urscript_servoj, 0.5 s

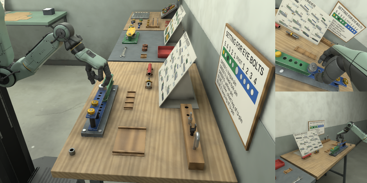R joints -8 -8 138 -9 -94 13, 468 42 143, 0 2 -100, 99 -15 -1, 39, tips 20 27 149, 31 85 150, 8 85 150, -13 48 80. Torso joints 740. Base. Camera 750 -856 626, -10 86 -50, 99 11 -1
servoj([-0.1347, -0.1461, 2.4062, -0.1538, -1.6364, 0.2313])
rq_move(170)
set_thumb([0.020, 0.027, 0.149])
set_index([0.031, 0.085, 0.150])
set_middle([0.008, 0.085, 0.150])
set_ring([-0.013, 0.048, 0.080])
set_torso([0.740])
set_base([0.000, 0.000, 0.0000])

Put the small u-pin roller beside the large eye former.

servoj([0.2530, -0.2174, 2.5089, 0.0746, -1.6560, -0.0684])
rq_move(180)
set_thumb([0.020, 0.029, 0.149])
set_index([0.031, 0.083, 0.150])
set_middle([0.008, 0.083, 0.150])
set_ring([-0.013, 0.048, 0.079])
set_base([0.000, 0.000, -0.0002])
